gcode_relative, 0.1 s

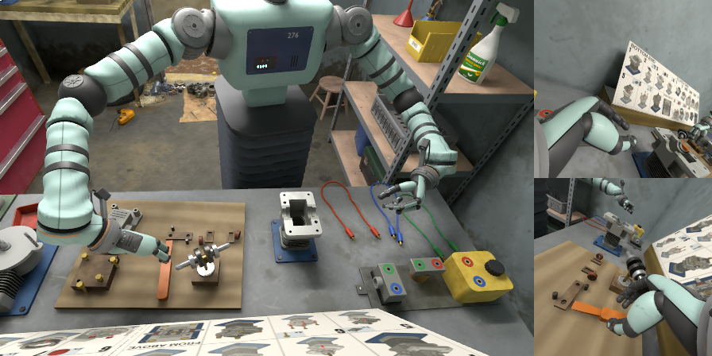R 496 -403 82, -22 10 -97, 48 88 -2, 27, tips 12 19 104, 18 59 105, 3 59 105. L 540 136 158, -19 -95 -26, -98 20 0, 5, tips 13 -26 104, 13 -52 105, 5 -37 62. Base. Camera 871 -292 678, -65 24 -72, 29 96 6

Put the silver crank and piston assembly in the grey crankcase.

T1 G91 G1 X0.0 Y0.0 Z0.0 A0.0 B0.0 C0.0 S27.1
T2 G91 G1 X0.0 Y0.0 Z0.0 A0.0 B0.0 C0.0 S5.7
